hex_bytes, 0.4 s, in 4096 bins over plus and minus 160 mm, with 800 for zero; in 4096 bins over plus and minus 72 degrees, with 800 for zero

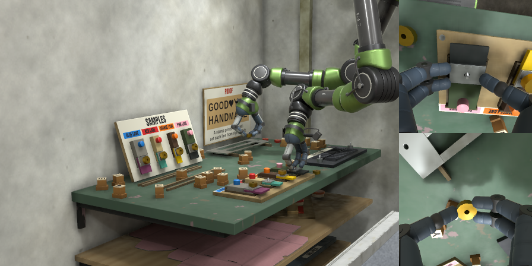R 182 354 2140, 5 100 3, 90 -6 43, 17, tips 0 -17 129, 12 17 131, -12 16 130. L 301 405 1796, 0 100 0, -55 0 -83, 36, tips 0 27 129, 12 -26 131, -12 -26 130. Base. Camera 435, 0 16 99, 100 1 0

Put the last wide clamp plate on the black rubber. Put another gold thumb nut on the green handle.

800800800800800800FC280080080080080080080080080080A806805800800800B2780085D81D8007B28118007AA81F800800800
